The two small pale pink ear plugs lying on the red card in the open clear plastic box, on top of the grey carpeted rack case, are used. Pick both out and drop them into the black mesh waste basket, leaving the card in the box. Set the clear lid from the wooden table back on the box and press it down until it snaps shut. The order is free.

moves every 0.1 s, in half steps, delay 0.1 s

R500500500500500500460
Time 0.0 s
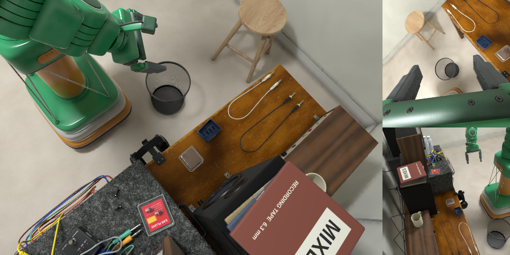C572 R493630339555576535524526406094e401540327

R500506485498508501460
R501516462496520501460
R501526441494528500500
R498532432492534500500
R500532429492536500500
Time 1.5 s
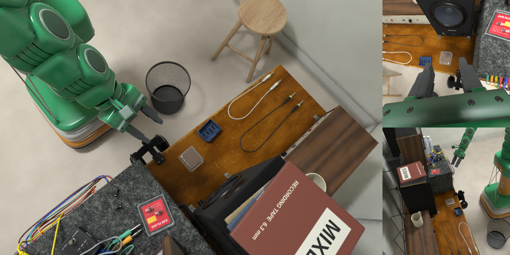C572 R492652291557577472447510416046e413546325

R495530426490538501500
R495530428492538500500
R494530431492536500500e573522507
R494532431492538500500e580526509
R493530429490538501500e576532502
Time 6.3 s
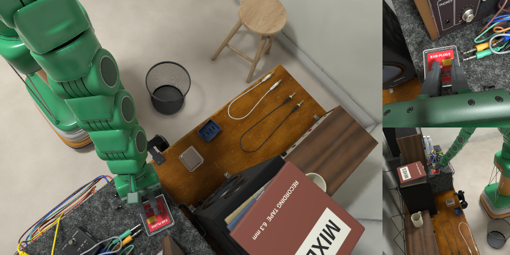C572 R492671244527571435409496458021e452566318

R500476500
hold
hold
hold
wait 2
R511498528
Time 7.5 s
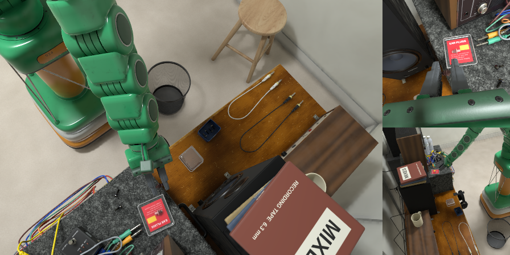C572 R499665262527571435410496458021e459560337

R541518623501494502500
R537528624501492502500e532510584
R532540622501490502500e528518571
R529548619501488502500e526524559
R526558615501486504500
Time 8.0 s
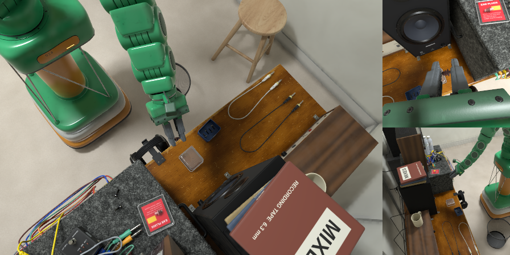C572 R509670294530571436413494452021e467562359

R521566611499482504500
R513576607499480504500e526552525
R512582603499478502500e530562524
R510586597499478502500e534570521
R505592593499478504500e535578519
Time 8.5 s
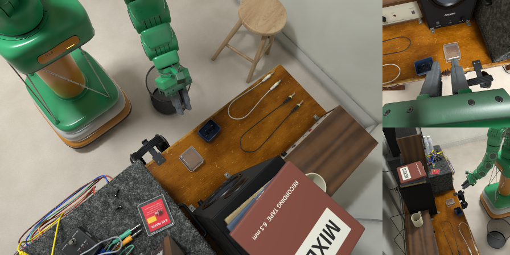C572 R514689324538571441422491438021e475574369

R502596591499476504500e537584524
R502592591499476504500e536586531
R502594591499476504500e537590539
R504592589499476502500e535592548
R502596589501476504500e533594553
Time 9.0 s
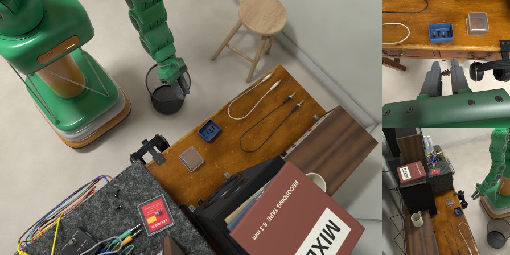C572 R516714348547572449437486423021e485597378

R502594589499474504500e530594558
R498596590499472504500e525596563
R495594589499472504500e518598559
R493598588499472504500e510600526
R492596584499470504500e499602490
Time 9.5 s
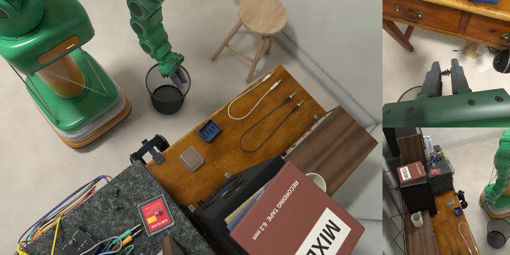C572 R515740372555574460458483411021e493623395

R487598583500468506500e489604476
R487598583498466507500e480604481
R487600581498466507500e475602499
R482602579497464505500
R477600578500464506500
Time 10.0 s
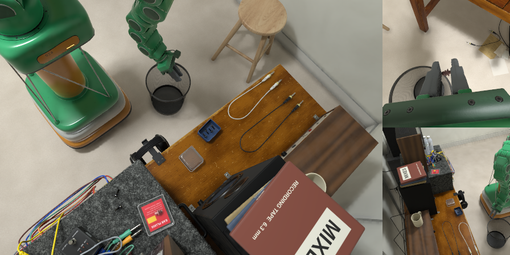C572 R513767395560576475485479403021e490651394

R477602578498464507500
R479600577498464507500
R476596574498464507500
R480576558498472507500
R484554544499480504500
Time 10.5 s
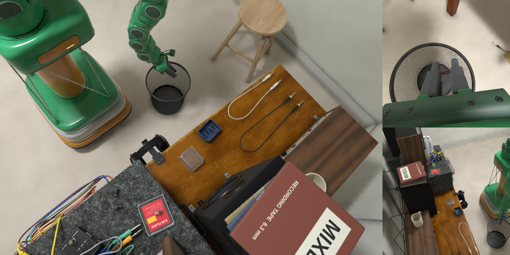C572 R507794415561579493518478404021e486675419

R492528523501490502500
R498508509501496502540
R500498500500500500540
R500498500500500500540
R500498500500500500540
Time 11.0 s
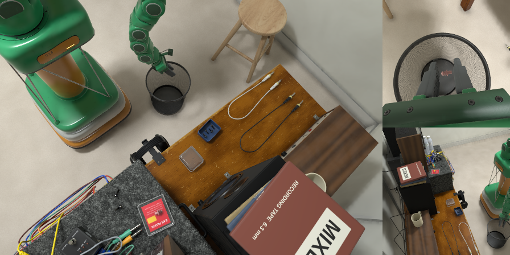C572 R505801421560580499528478407036e485682426

R502498499500500500535
hold
R500500500
hold
hold
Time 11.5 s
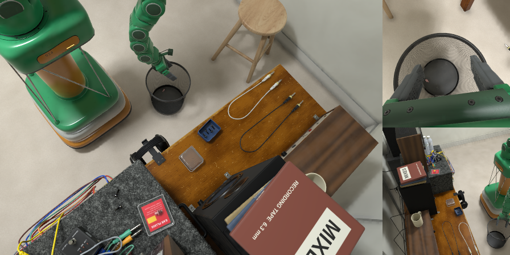C572 R505801421560580499528478407085e485682426

hold
hold
hold
hold
R501496496
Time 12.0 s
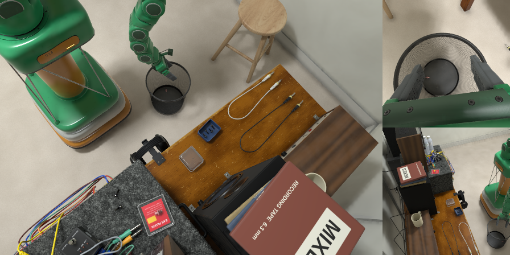C572 R505801421560580499528478407085e485682426

R506474479501508498500
R513446461503518497500
R518422442503528495500
R522406429503534495500
R523396422504538493500e512412394
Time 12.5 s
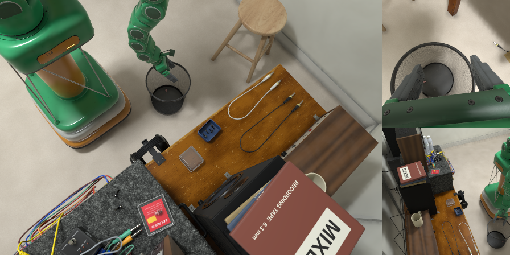C572 R508788412561579491513479403085e487673415

R523394418504538493500e506414394
R520396415504536493500e497414394
R520396415504536493500
R516396414503534495500
R516396414502534493496e481414408
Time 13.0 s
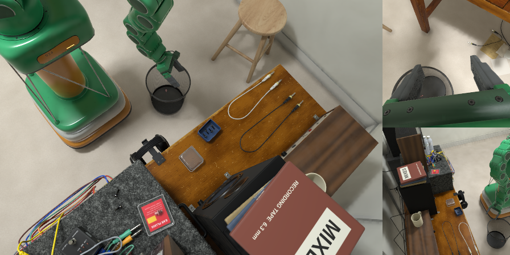C572 R513760390560576473479483404085e488649386

R514394408502532493500e475414411
R508398408502532493496e470414415
R506398408502530493500e466414421
R503400407503530495496e460412424
R503400405503528495500e457412427
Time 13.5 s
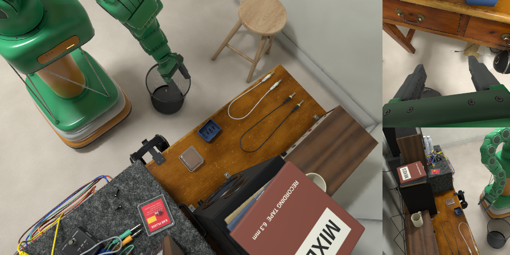C572 R516733366554573459452487413074e480626363

R499402406503526495496e453414435
R497404407503524495500e451414440
R497402407501524496496e448414447
R496402403501526496500e448416451
R496402405503524495496e447416457
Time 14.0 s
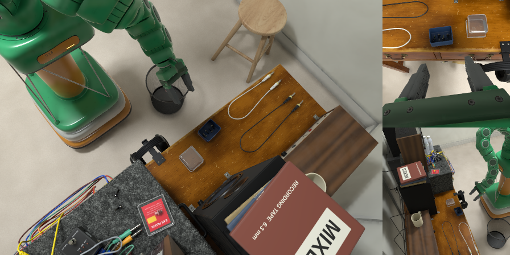C572 R515706342547572449433491427066e468602345

R495408406503524495500e449420461
R494406404501524496496e450424465
R491412400501522496500e450432465
R485416396501522496496e447436464
R475430390501520498500e449446461
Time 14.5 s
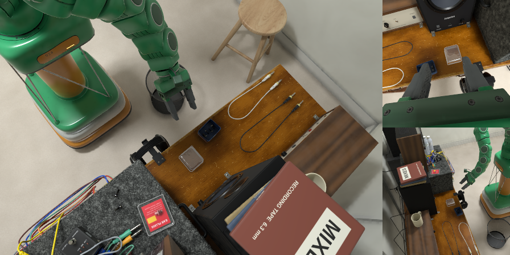C572 R514682316538572441418496443054e453581335

R469436384501518496496e447452457
R464448379501516496500e446462453
R458462381501512498496e448472453
R451474379499510498500e449482449
R449484380499508498500e449490449
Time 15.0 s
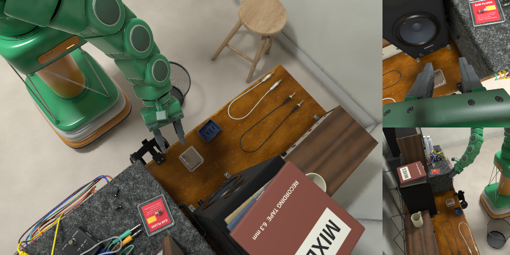C572 R504668285531572438411499455046e439569323

R446494383e450498446
R445500393500502500500e453502449
R453504414e463504459
R469502440e477504471
R484500467
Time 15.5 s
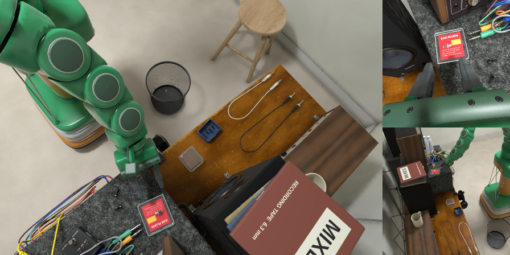C572 R491668257529572437409500458046e427568310

hold
hold
hold
R511504482499504502496
R524512461497508503500
R532516455497510505496
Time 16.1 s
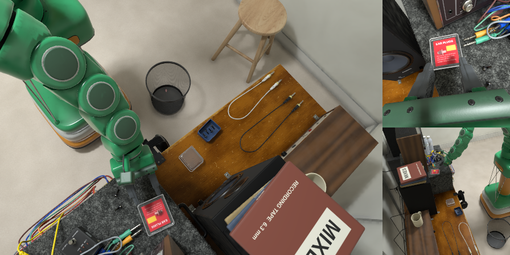C572 R491668253528572436409499459043e427569308

R533518457497508505500
R527518465499506502496
R515522479
R507524488498502501496
R504524493
